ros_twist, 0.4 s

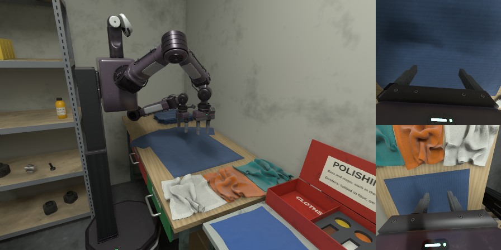R 418 -330 1048, 0 0 -100, -100 0 0, 45. L 444 -21 957, 0 0 -100, 0 -100 0, 107. Base. Camera -101 -1163 1441, 43 84 -34, 89 -45 3

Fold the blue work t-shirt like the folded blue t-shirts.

right_twist: {linear: {x: 0.000, y: 0.000, z: 0.000}, angular: {x: 0.00, y: 0.00, z: 0.00}}
right_gripper: {position: 0.045}
left_twist: {linear: {x: 0.156, y: 0.043, z: 0.040}, angular: {x: 0.09, y: -0.46, z: -0.13}}
left_gripper: {position: 0.107}
cmd_vel: {linear: {x: 0.000, y: 0.000}, angular: {z: 0.000}}
